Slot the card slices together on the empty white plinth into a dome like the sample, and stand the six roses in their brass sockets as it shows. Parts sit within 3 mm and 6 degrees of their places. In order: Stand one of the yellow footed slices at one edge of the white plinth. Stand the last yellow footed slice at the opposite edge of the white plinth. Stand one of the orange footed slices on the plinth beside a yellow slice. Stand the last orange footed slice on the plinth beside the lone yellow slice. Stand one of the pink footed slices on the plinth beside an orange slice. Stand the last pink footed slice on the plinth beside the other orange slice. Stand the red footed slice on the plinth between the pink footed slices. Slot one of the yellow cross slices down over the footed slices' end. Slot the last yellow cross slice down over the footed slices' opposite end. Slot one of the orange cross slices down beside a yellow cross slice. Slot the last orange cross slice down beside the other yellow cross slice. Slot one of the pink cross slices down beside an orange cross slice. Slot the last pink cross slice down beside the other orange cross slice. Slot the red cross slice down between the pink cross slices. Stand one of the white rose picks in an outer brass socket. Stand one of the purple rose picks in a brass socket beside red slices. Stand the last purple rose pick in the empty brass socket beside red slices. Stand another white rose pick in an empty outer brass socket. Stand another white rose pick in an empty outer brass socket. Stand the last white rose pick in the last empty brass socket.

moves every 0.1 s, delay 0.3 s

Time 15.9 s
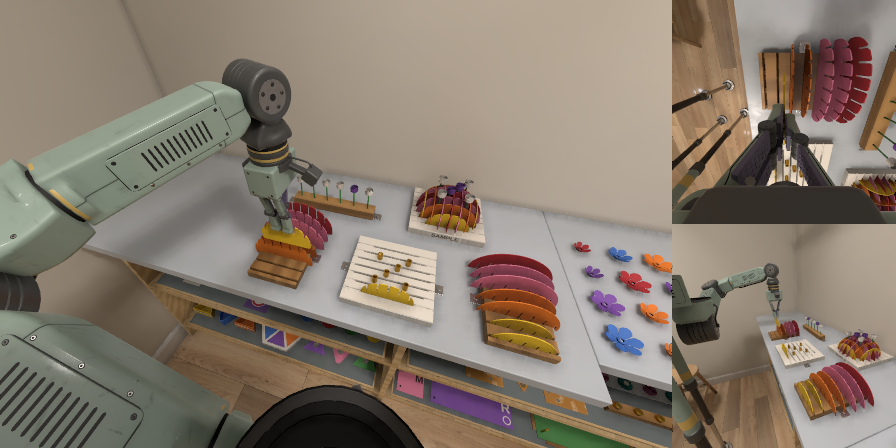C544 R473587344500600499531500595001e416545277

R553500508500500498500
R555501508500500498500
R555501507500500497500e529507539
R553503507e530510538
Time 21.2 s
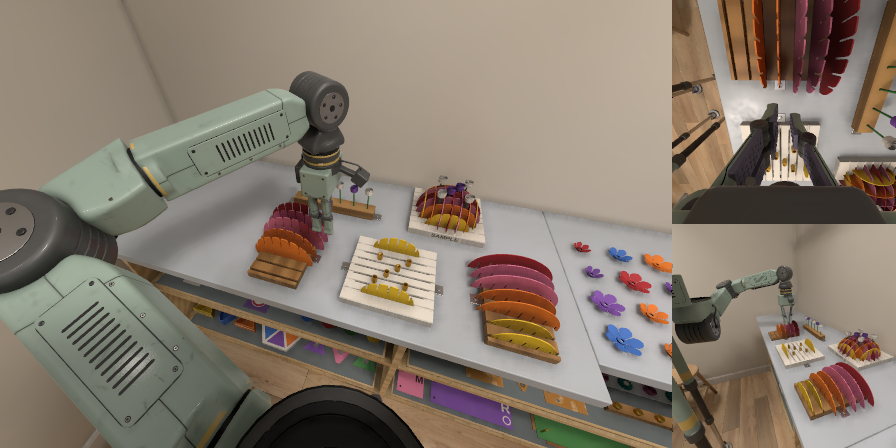C544 R488594351501600500531500595015e423547292

R466508498500499501500
R481511499
R493511500
hold
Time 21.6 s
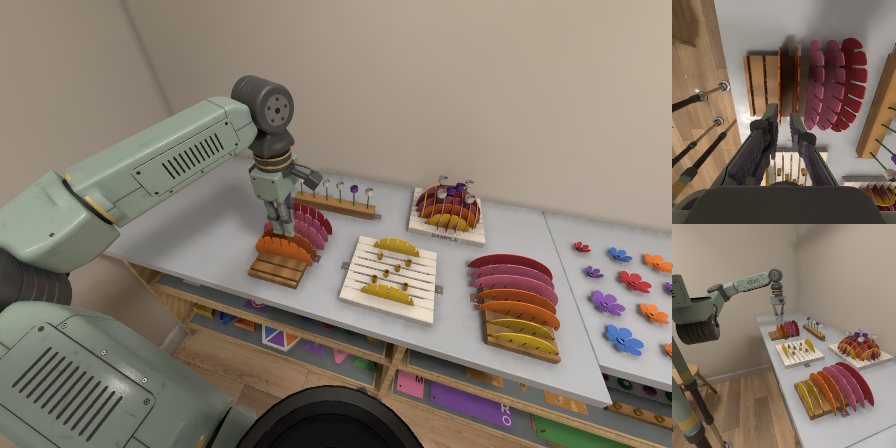C544 R469595350501600500531500595015e415552280

hold
hold
R500508501
R500515501
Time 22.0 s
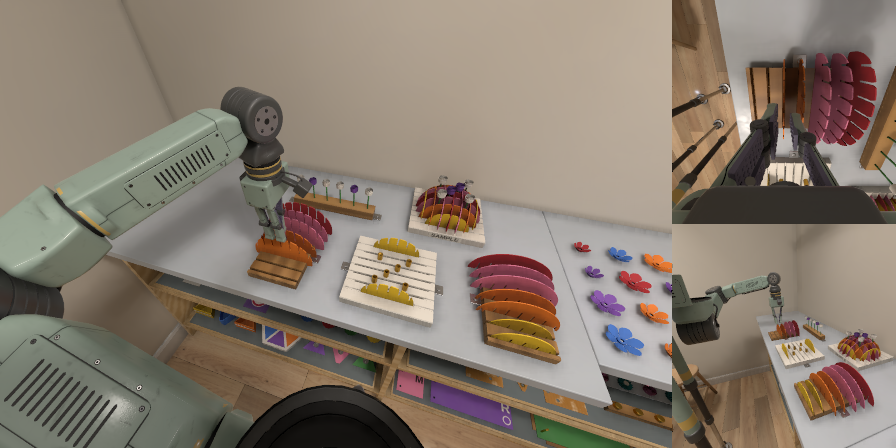C544 R465598350500600500530500595015e413554278

R500518500
R500514500
R500509500
hold
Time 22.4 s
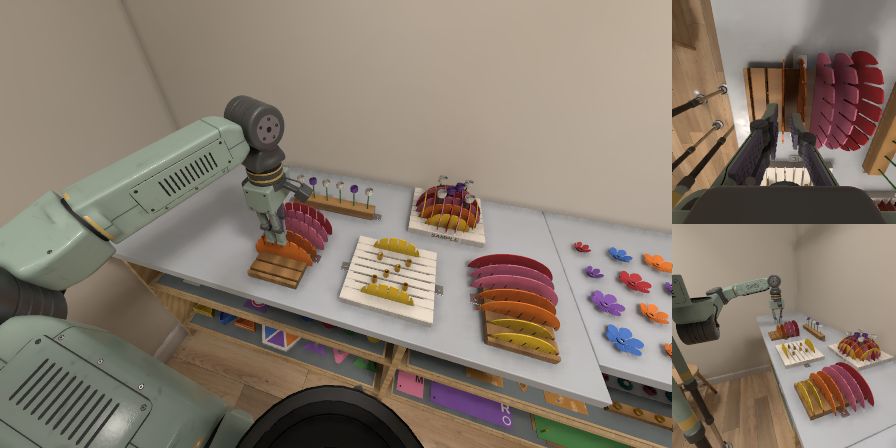C544 R465602350500600500530500595015e413555278

hold
R500499500500500500485
hold
R500500500
hold
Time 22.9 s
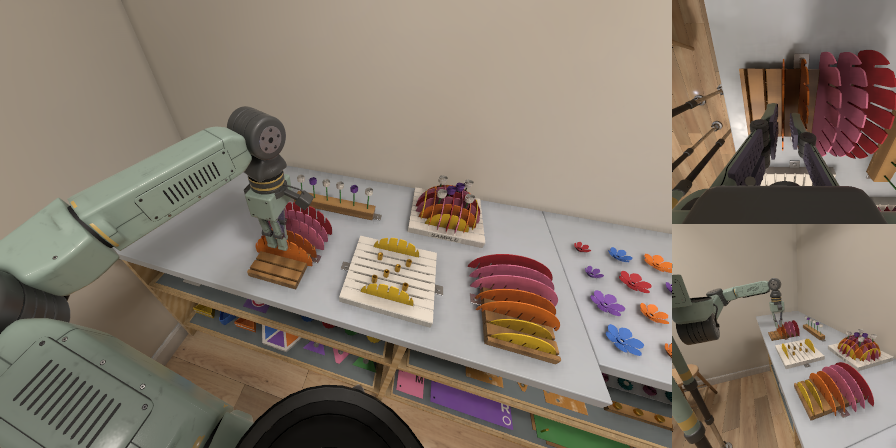C544 R465606350500600500530500595015e412557278

hold
hold
hold
hold
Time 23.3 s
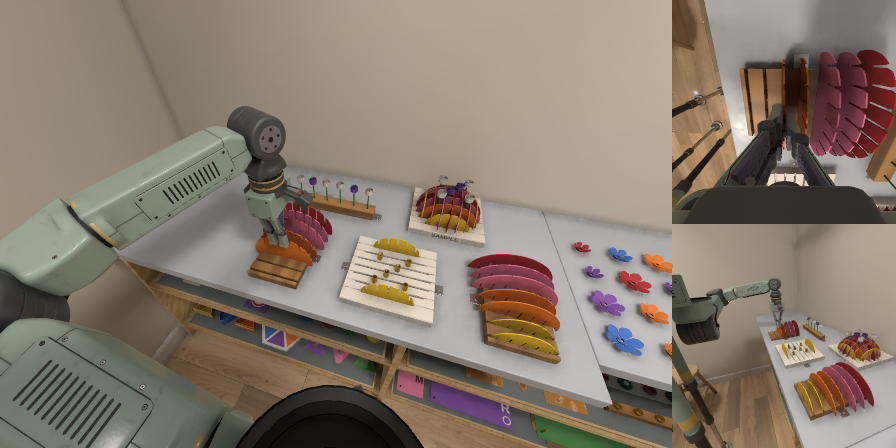C544 R465605350500600500530500595002e412557278

R500498500
R500489500
R501478500
R504464499
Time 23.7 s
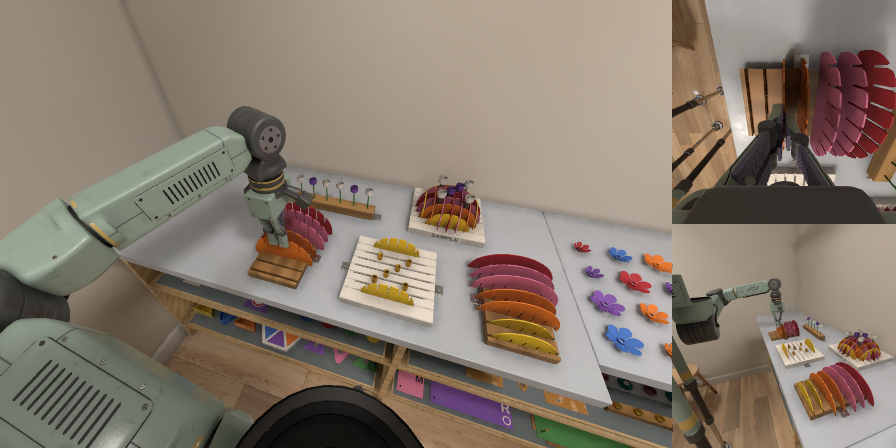C544 R465606350500600500530500595001e412557278

R509456497
R521456492
R534464486499500499500
R545478482
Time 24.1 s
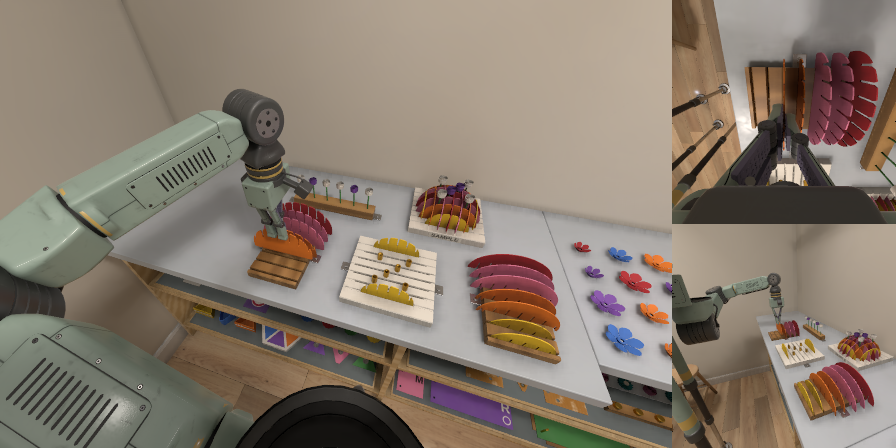C544 R466599350500600500530500595001e414553278

R550491480499501498500
R552498480e513486514
R553500479499500498500
R554501479499500498500
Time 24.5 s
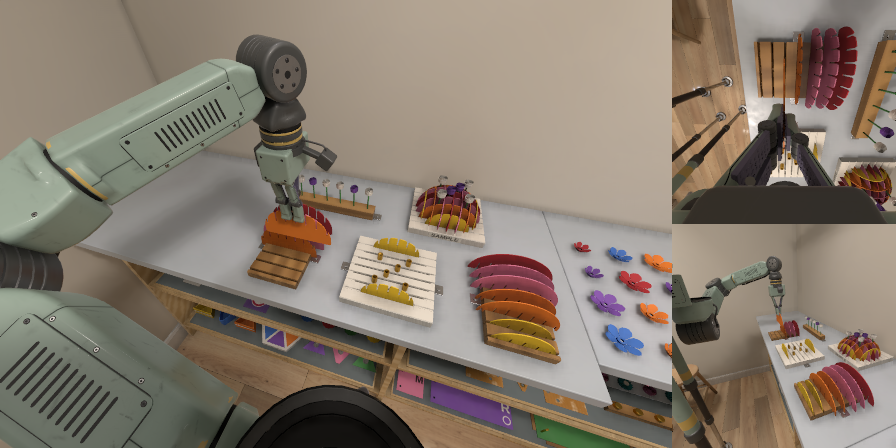C544 R479581344501600500530500595001e418544281

R554502479e518496527
R553507479499500498500e520504533
R549515481499500497500e520507532
R537528486e514521531
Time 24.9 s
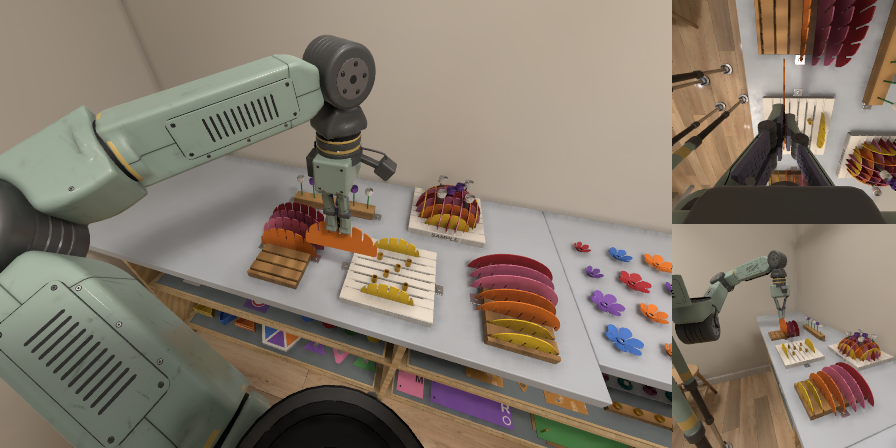C544 R501581335502600499531500595001e425537288

R525539490e508527526
R512539495
R503529499
R500517500
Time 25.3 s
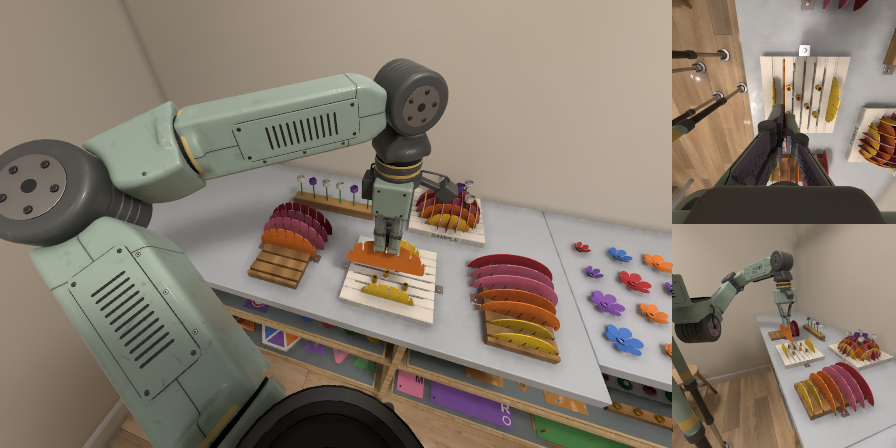C544 R521587327504600498531500595001e433541302

hold
hold
hold
R500503500
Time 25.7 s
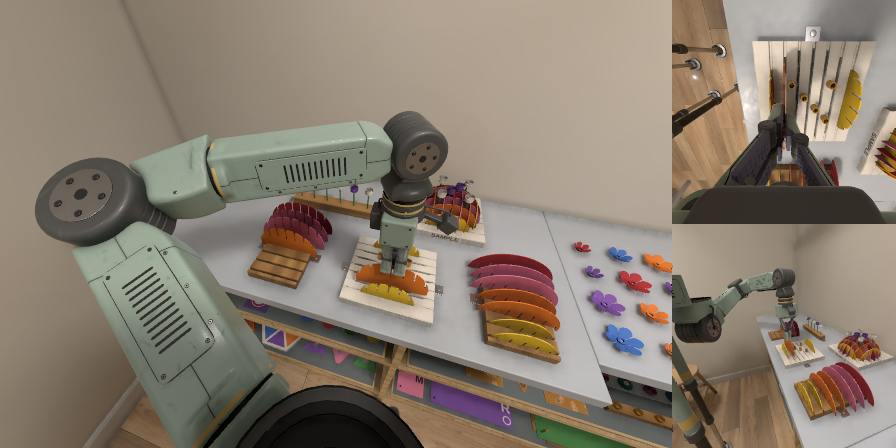C544 R524600326505600498531500595001e434547306

R500507501
R499508501
R499506501500500499500
R498504500
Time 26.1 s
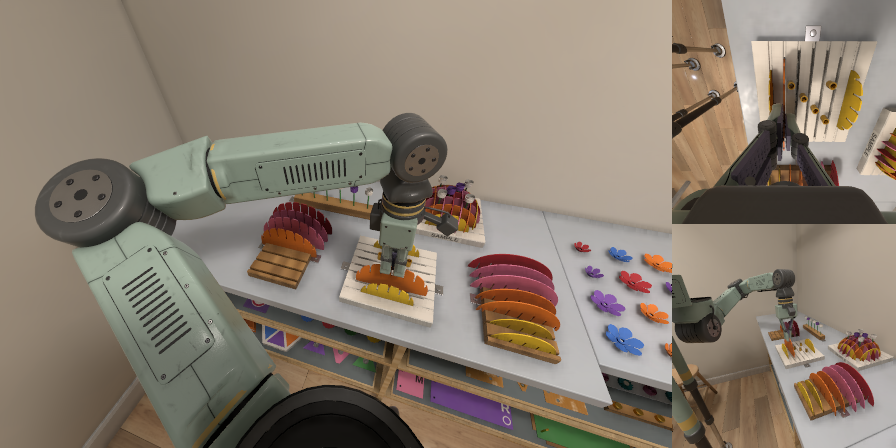C544 R524600326505600498531500595001e434547306

R498504501500500500500
R499504500501500502500
R501505500501500504500
R502505499501500504500
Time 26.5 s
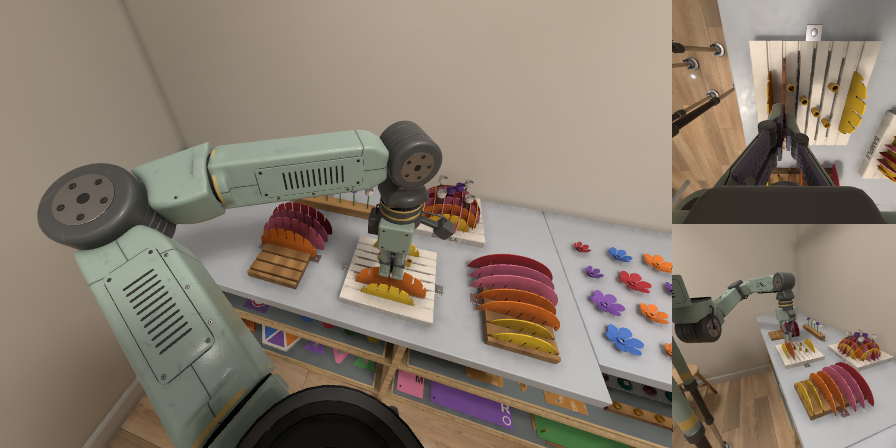C544 R524603326506600498531500595001e433549306

R502506499501500503500
R502506499501500502500
R501505500
R501503500
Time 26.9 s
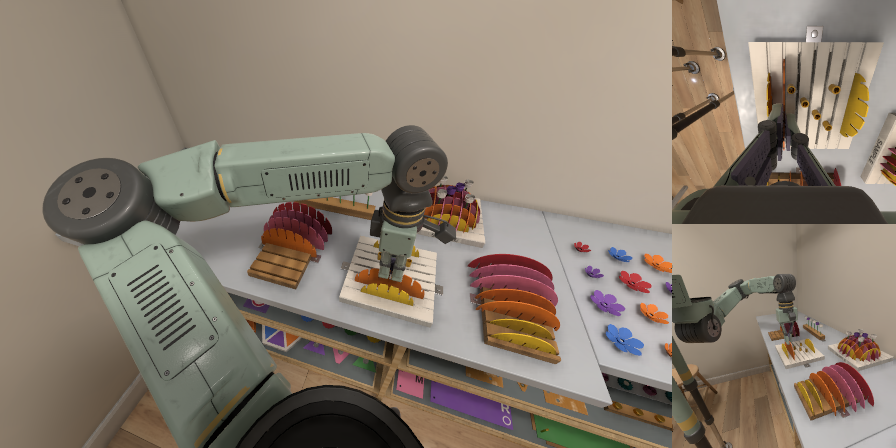C544 R524604326502600499531500595001e435548307

hold
hold
R500500500500500500500
hold
hold
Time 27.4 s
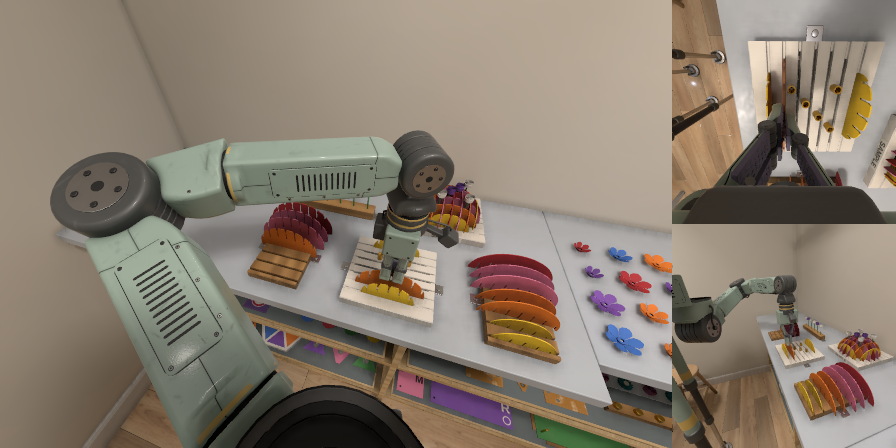C544 R525605326500600500531500595001e436547308

hold
R500500500500500500510
R500500500500500500503
R500496500
R500485500
R495476503
R485475508
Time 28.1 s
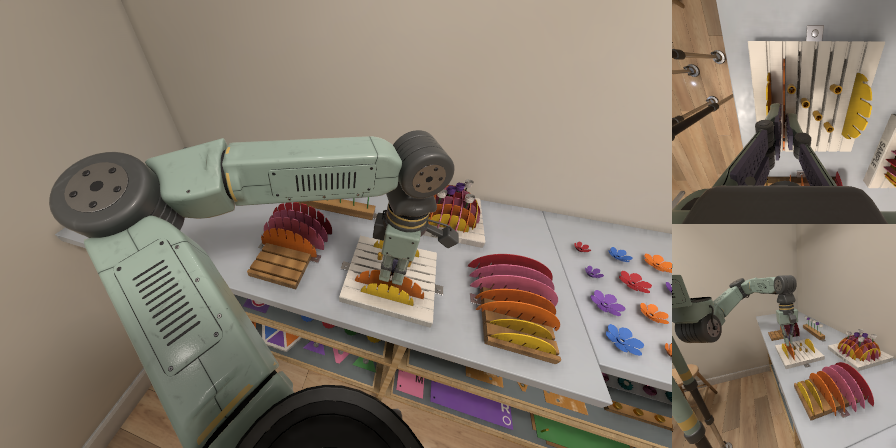C544 R525605326500600500531500595008e436547308

R472479515
R460487521
R453495524499500500506
R451499525
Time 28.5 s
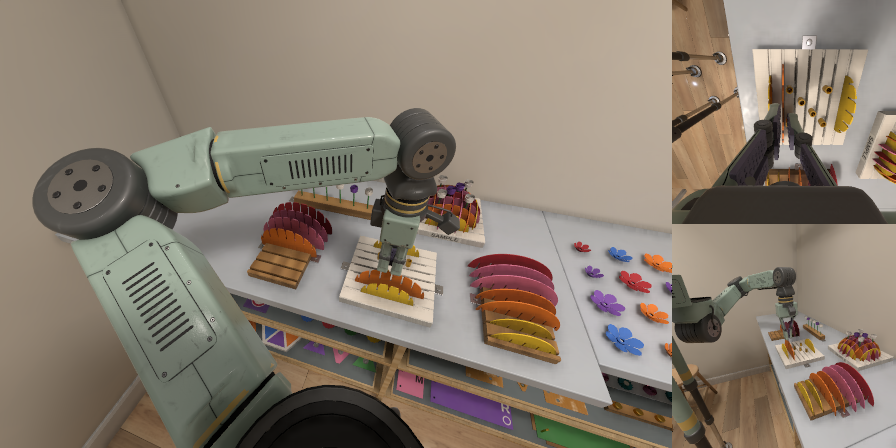C544 R522597328500600501531499595008e434544305

R450500526
R451501526501499501500
R451501525e487496476
R451501525e491489477
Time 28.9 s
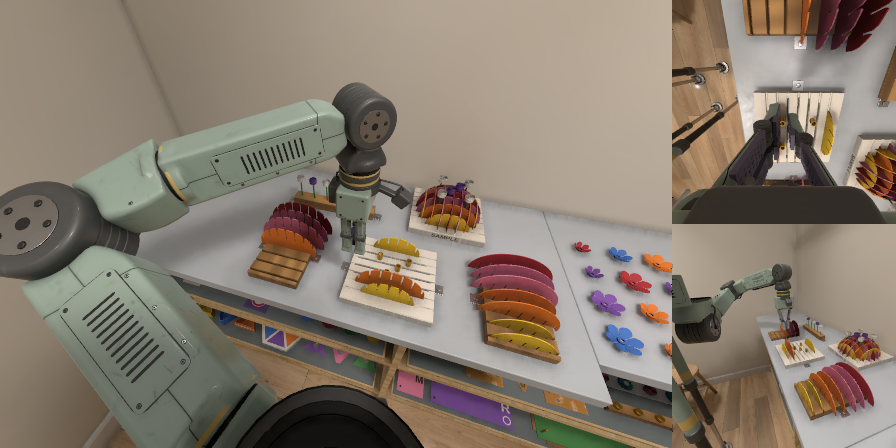C544 R503594337501600499531500595012e425549296

R452501525
R456504523
R464507519
R480511511
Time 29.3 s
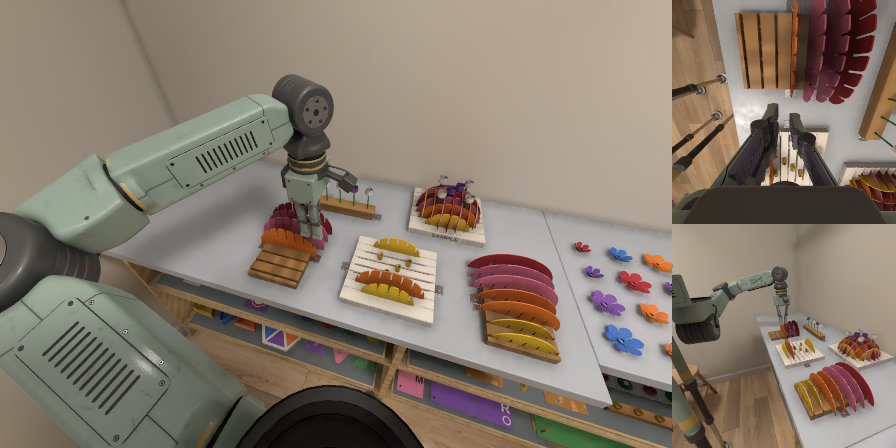C544 R482594348500600500530500595014e419550287

R493512504
R499507501
R501502500
hold
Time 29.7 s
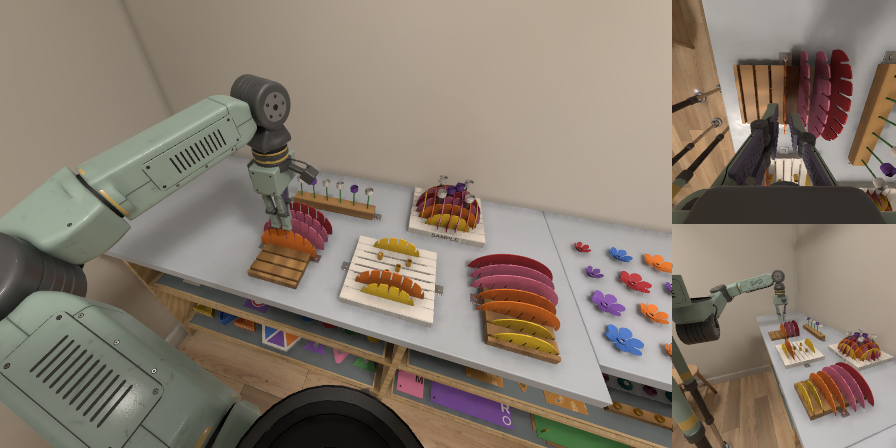C544 R468596356501600500530500595014e416553284

hold
R500508500
R500515501
R500517501
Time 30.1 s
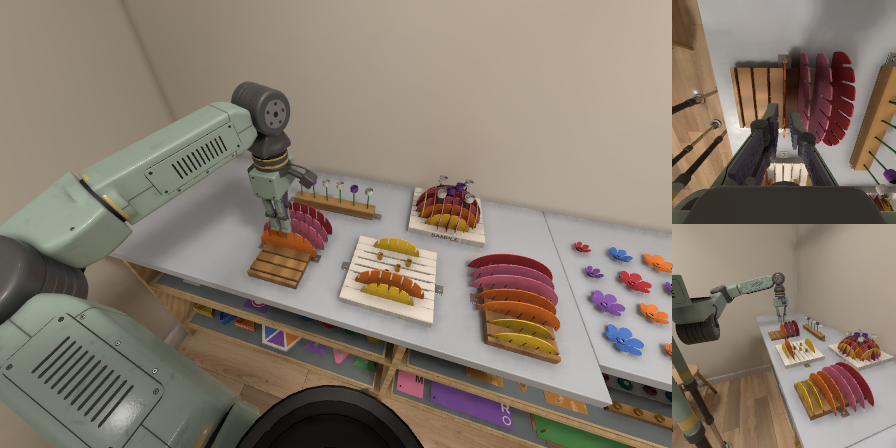C544 R467598356500600500530500595014e416554284

R500514500
R500509500
hold
hold
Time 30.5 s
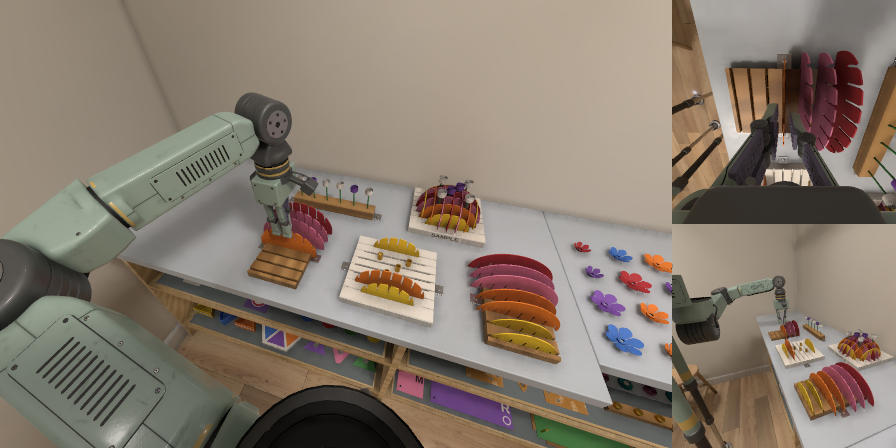C544 R467603356500600500530500595014e415556284

R500499500500500500486
hold
R500500500
hold
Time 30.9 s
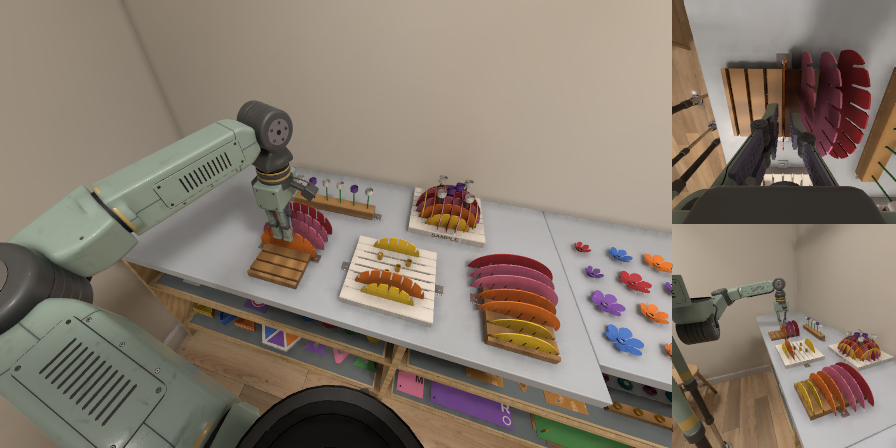C544 R467606356500600500530500595014e415557284

hold
hold
R500499500
R500490500
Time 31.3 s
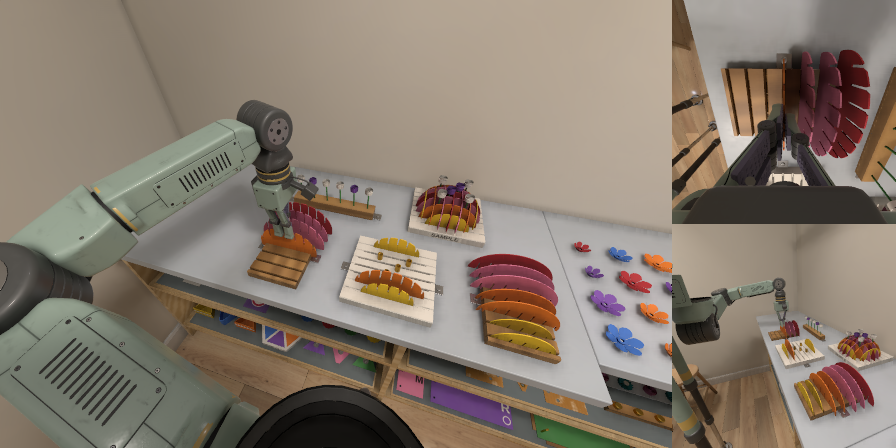C544 R467605356500600500530500595002e415557284

R501477500
R504463499
R510455498
R524457497
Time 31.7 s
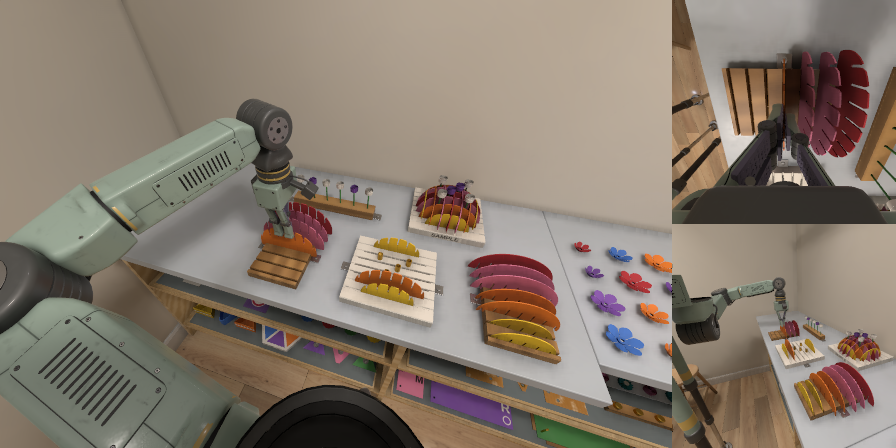C544 R467604356500600500530500595001e415556284

R537464495499500499500
R549478493
R554491493499500498500
R557498493
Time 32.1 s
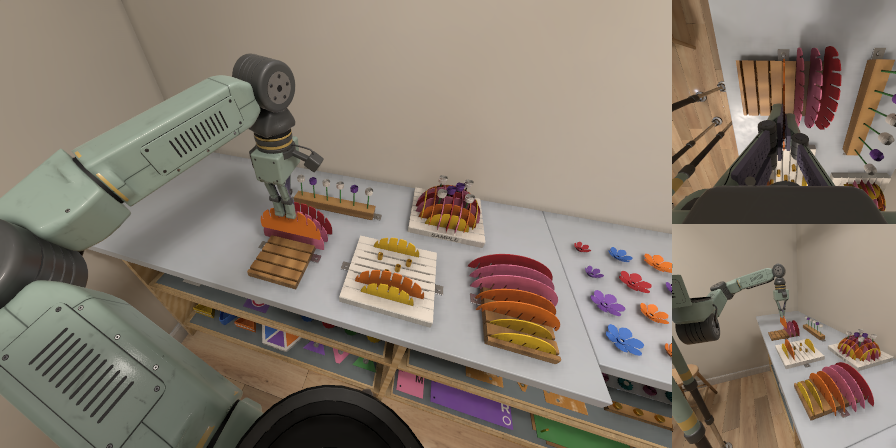C544 R472587356500600500530500595001e419548286

R556500492500501498500
R558500492500501498500
R557501492499500498500
R555507493
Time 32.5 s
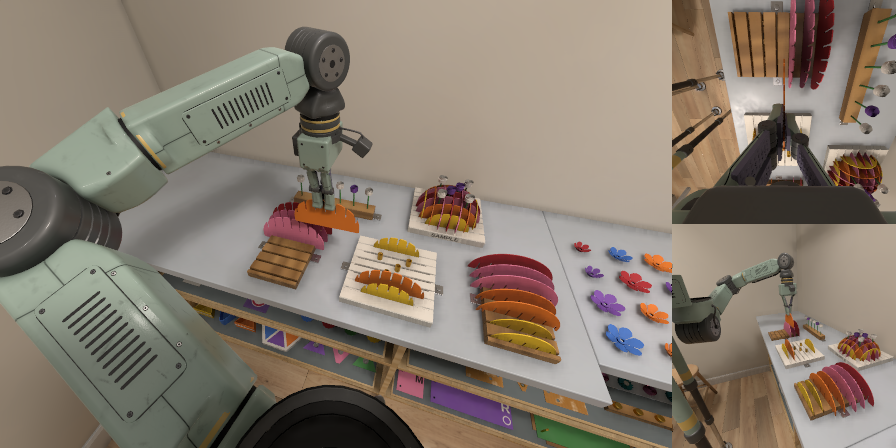C544 R494581353501600499530501595001e427541295

R552514493500500498500e527510531
R540528494e517522527
R526540496500500498500
R512539499
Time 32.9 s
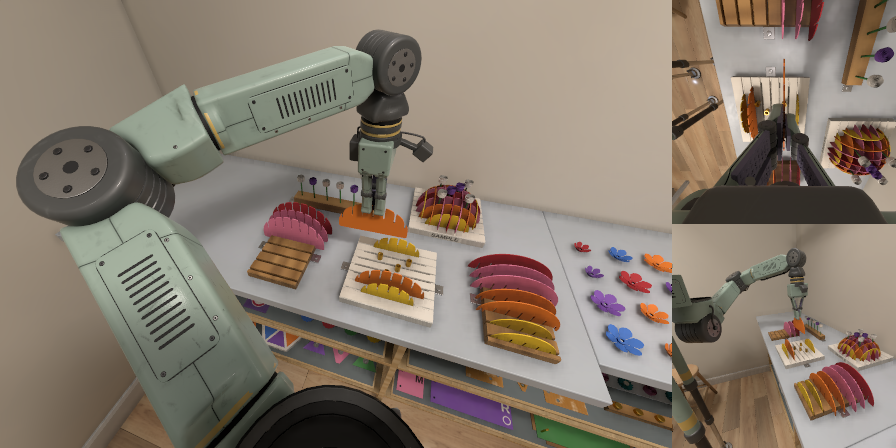C544 R519582349503600498531501595001e440538306

R504530500
R500516500
R499506500
hold
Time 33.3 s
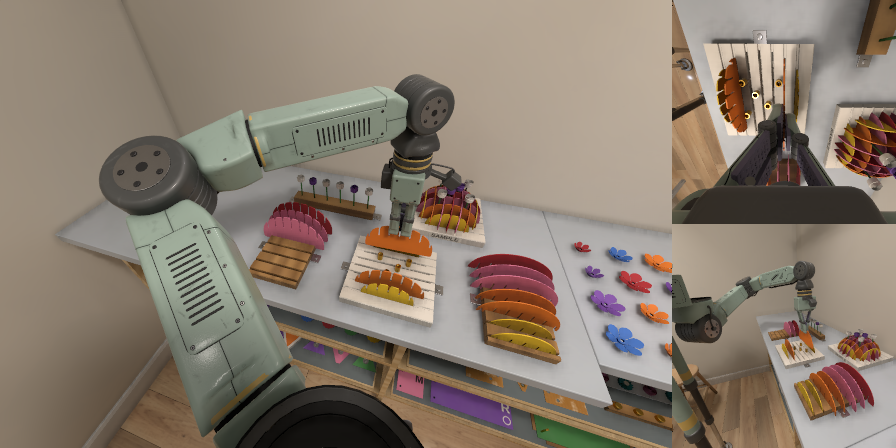C544 R531596347505600498531500595001e445546315

hold
R499503500
R499506500
R499507501
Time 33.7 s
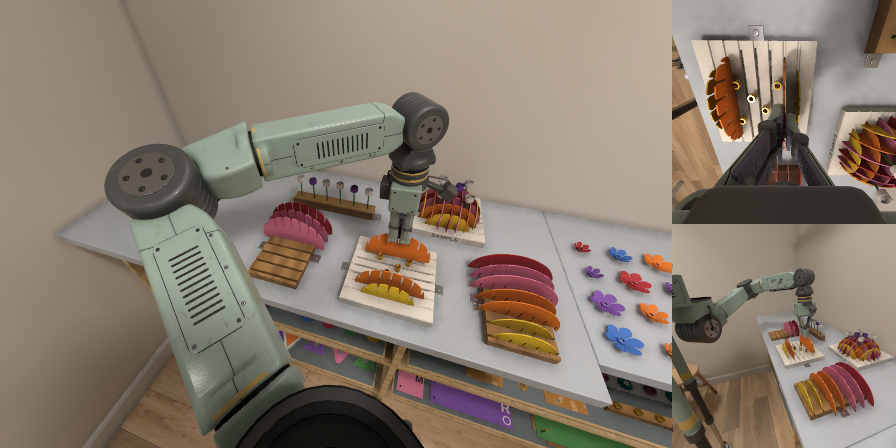C544 R531600347505600498531500595001e444548315

R499506501
R498504501
R498503500
R499503500500500501500
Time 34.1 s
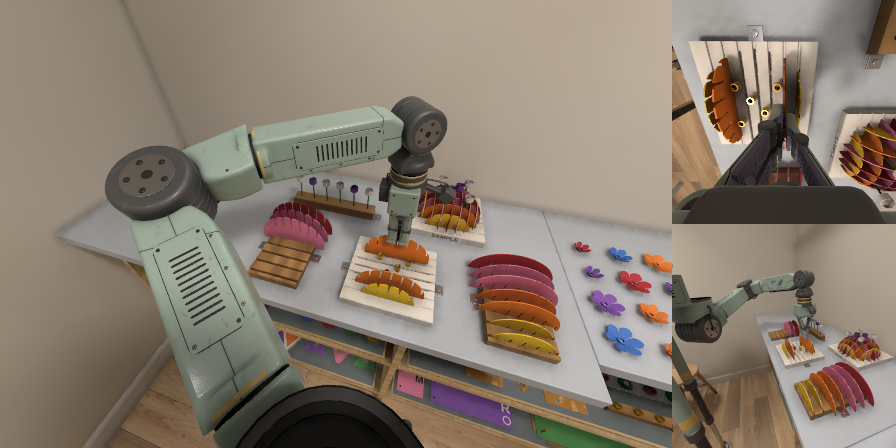C544 R531602347505600499531500595001e444549316

R501505500501500503500
R502506500501500504500
R502506499501500504500
R501505499
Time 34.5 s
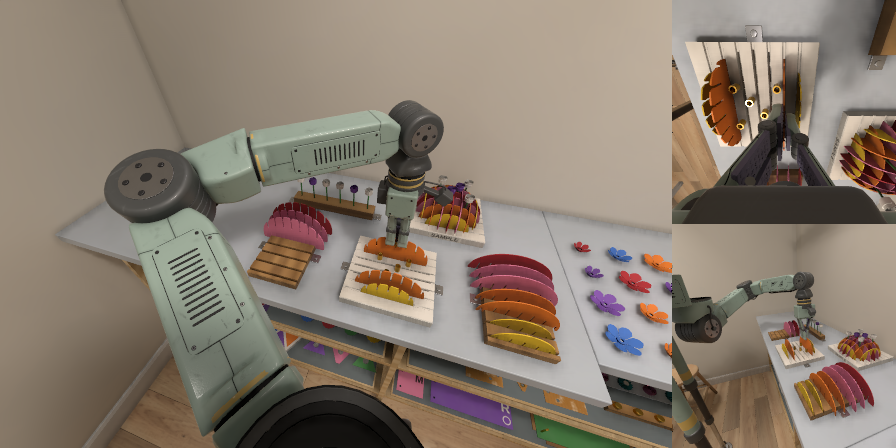C544 R530603347505600499531500595001e443550315

R501504500
R501503500500500501500
hold
hold
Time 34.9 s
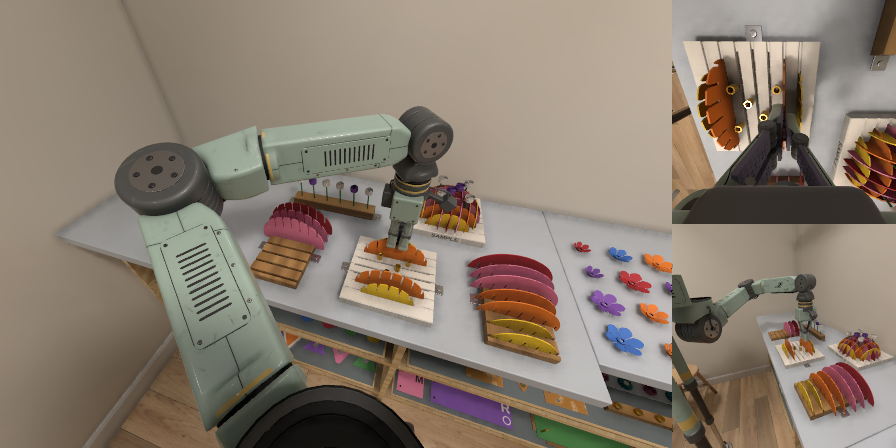C544 R531605347501600500531500595001e446548317

R500500500
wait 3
R500500500500500500510
R500500500500500500503
R500496500
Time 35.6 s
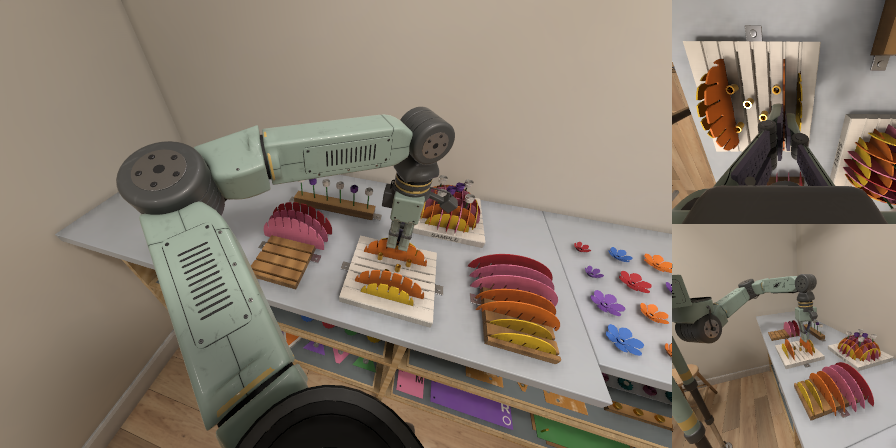C544 R531605347500600500531500595001e446548317

R500485500
R495476501
R484475504
R471480508
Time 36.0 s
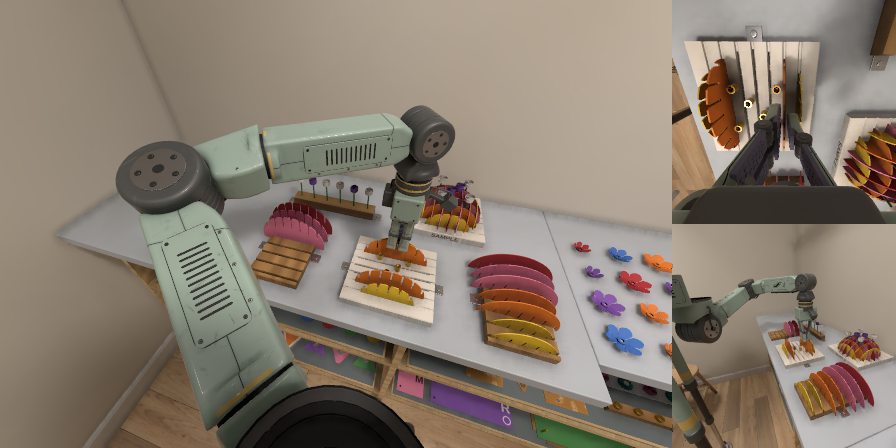C544 R531604347500600500531500595008e446548317

R458488511
R451495512500500500506
R447498513
R446500514
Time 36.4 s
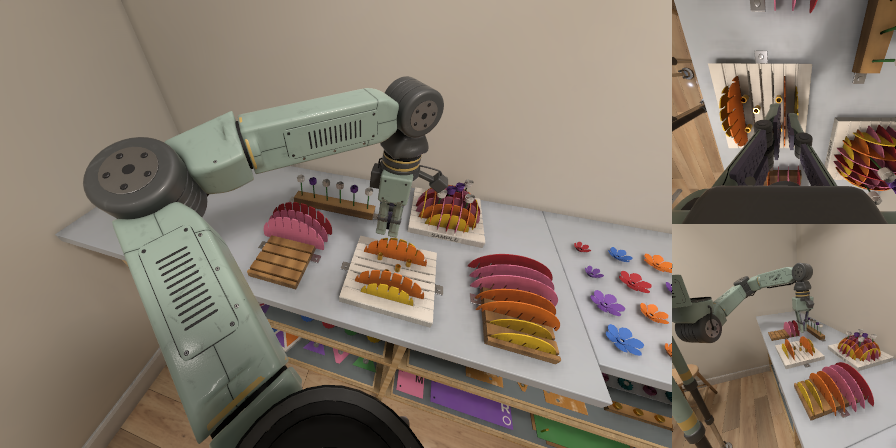C544 R523595349500600500531500595008e442545313

R448501514
R447501514
R447500513
R448500513
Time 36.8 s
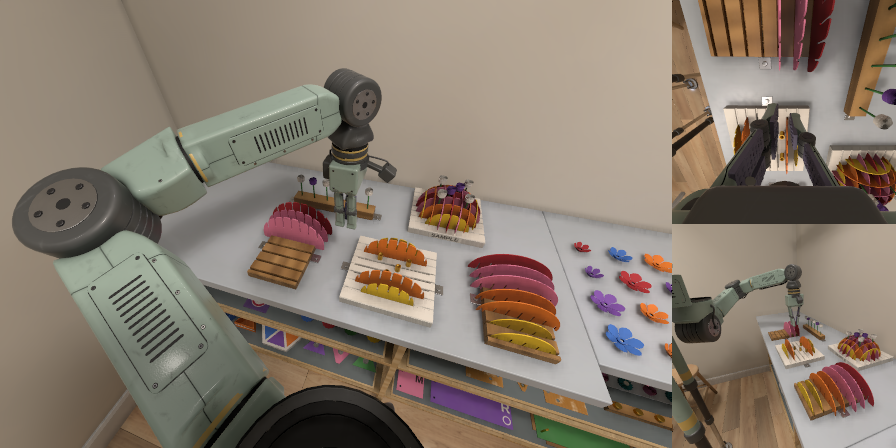C544 R500594355500600500531500595014e430548303

R453501512
R463503510
R479507506
R491509502
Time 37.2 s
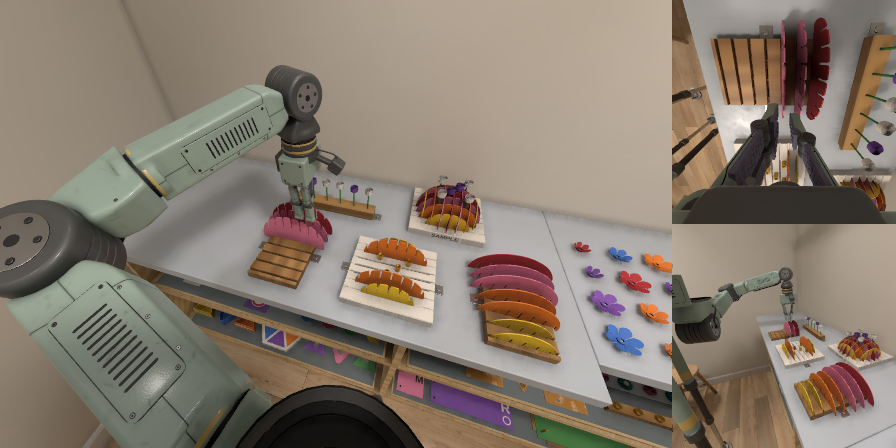C544 R478594361501600500531500595014e422552294

hold
hold
hold
R500508501
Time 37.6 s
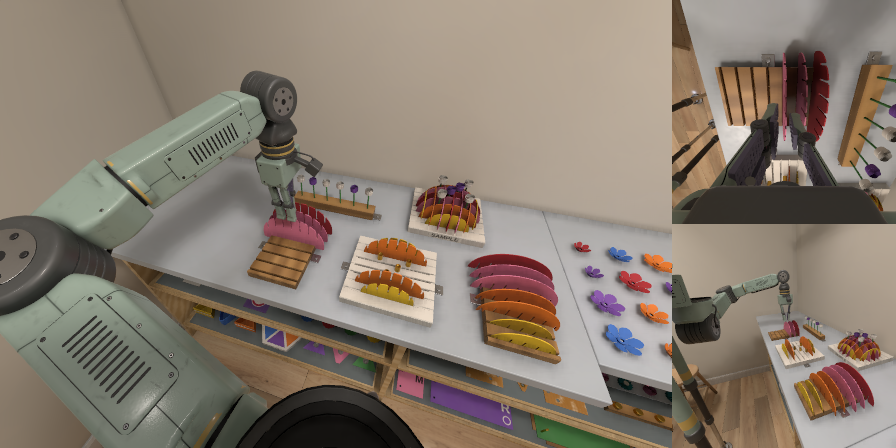C544 R470597363500600500531500595014e419554290

R500515501
R500517501
R500514500
R500508500
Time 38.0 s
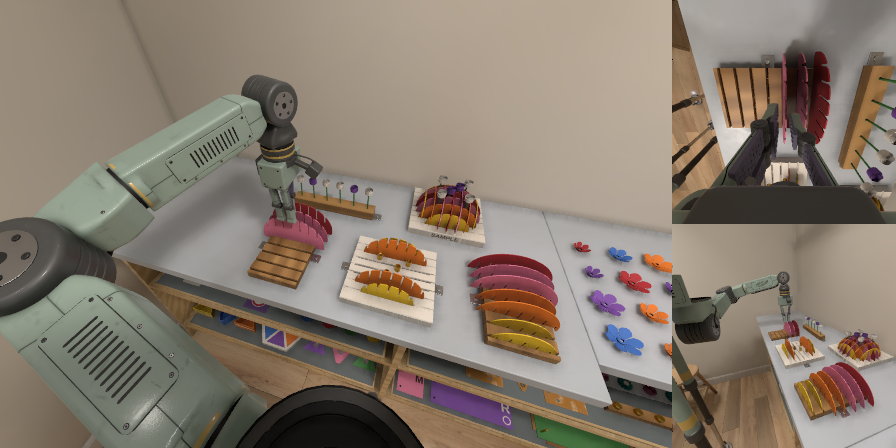C544 R470599363500600500531500595014e419555291

hold
hold
R500500500500500500486
hold
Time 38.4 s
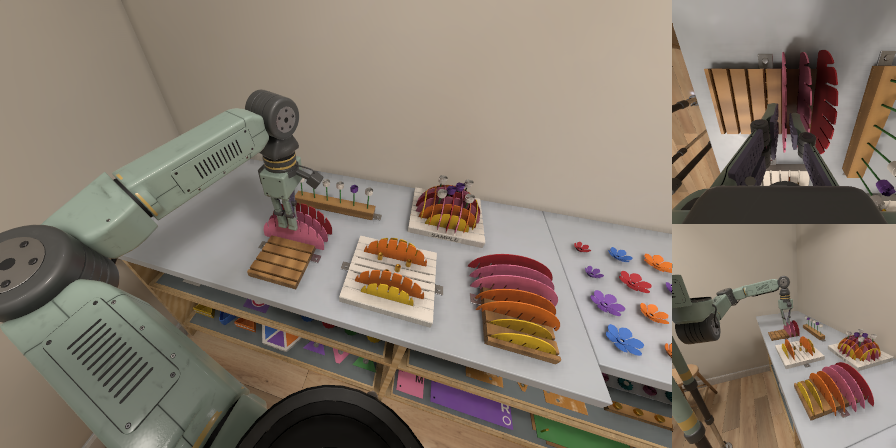C544 R470604363500600500531500595014e418558290

hold
hold
R500498500
R500491500
R501481500
